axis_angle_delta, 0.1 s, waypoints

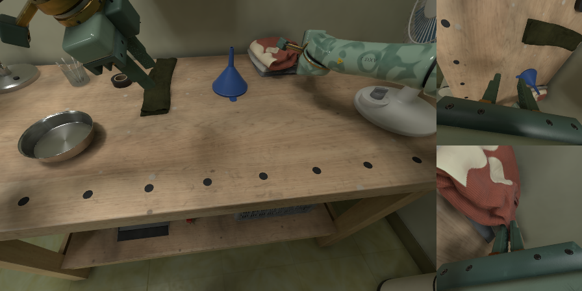R 830 -272 954, 90 -18 -39, 38 -6 92, 6. L 512 124 1065, 38 -26 -89, 92 10 37, 34. Base. Head 0 50. Camera 203 0 1237, 64 0 -77, 0 -100 0

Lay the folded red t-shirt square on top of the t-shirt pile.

right position: -0.2 0.4 -0.3; rotation: 0.04 -0.33 -0.94 0.6; gripper: 0.5
left position: -0.1 -0.1 0.0
base: 0.0 0.1 0.0
head: 0.1 -0.4
